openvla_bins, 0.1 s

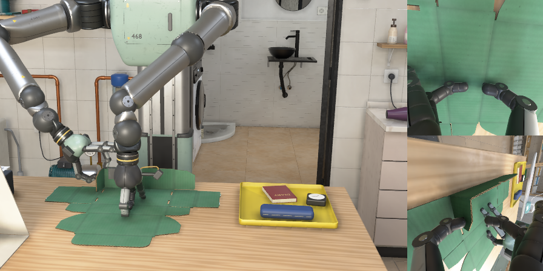R -307 114 1665, 72 69 7, 68 -68 -29, 32, tips 0 -26 129, 23 103 129, 0 24 131, -23 103 129. L -210 218 1527, -2 97 24, -7 23 -97, 22, tips 0 20 125, 23 -105 127, 0 -19 126, -23 -105 127. Base. Camera 595, 1 -97 -25

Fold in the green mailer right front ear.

137 127 129 130 124 135 62 128 128 128 128 128 128 128 128 128 128 128 128 128 128 128 128 128 128 62 128 128 128 128 128 128 128 128 128 128 128 128 128 128 128
